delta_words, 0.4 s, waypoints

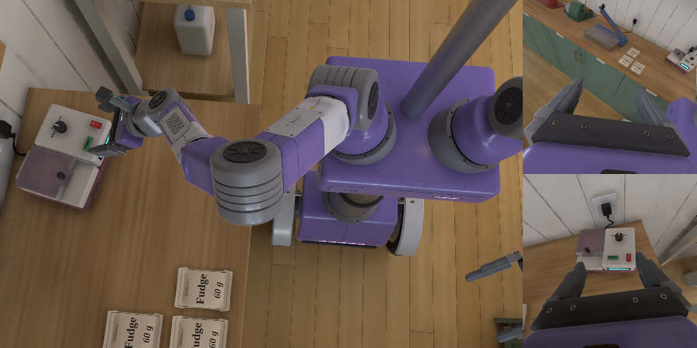R -330 991 370, -76 64 9, 12 0 99, 88. L 388 860 9, -80 49 -34, -41 -2 91, 94. Camera 1201, 1 96 27, 100 -1 0

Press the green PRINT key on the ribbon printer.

R right 3 up 3 near 1 open 6 L right 0
